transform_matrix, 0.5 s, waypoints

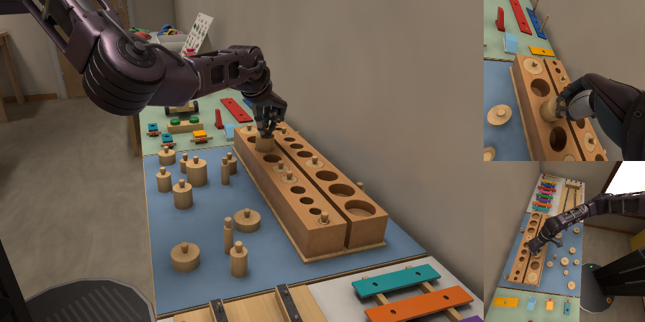R 468 -331 115, 2 1 -100, 99 13 2, 3, tips 12 32 105, 20 49 105, 5 47 105, -8 36 47, -18 35 43. Base. Camera -116 -827 423, 64 62 -45, 70 -72 -1
matrix: -0.133 0.991 0.024 0.468 0.991 0.132 0.012 -0.331 0.009 0.025 -1.000 0.115; gripper: 0.003; thumb: 0.012 0.032 0.105; index: 0.020 0.049 0.105; middle: 0.005 0.047 0.105; ring: -0.008 0.036 0.047; little: -0.018 0.035 0.043
base: 0.000 0.000 0.000

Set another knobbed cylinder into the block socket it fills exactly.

matrix: -0.132 0.991 0.023 0.468 0.991 0.132 0.012 -0.331 0.008 0.024 -1.000 0.102; gripper: 0.000; thumb: 0.014 0.044 0.101; index: 0.019 0.041 0.103; middle: 0.005 0.043 0.104
